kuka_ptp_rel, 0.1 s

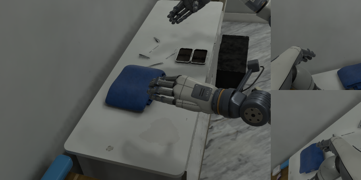R joints 17 15 14 103 59 -77 59, 515 -148 226, 20 95 -23, 87 -28 -42, 96, tips 15 -12 123, 21 106 124, 4 106 125, -13 107 122, -28 104 102. L joints -36 61 20 118 51 -5 35, 452 291 209, 60 -42 -68, -79 -15 -60, 96, tips 15 12 123, 21 -106 124, 4 -106 125, -13 -107 122, -28 -102 104. Torso joints 586. Camera 321 824 687, 31 -70 -64, -94 -32 -11

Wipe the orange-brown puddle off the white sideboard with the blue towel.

END
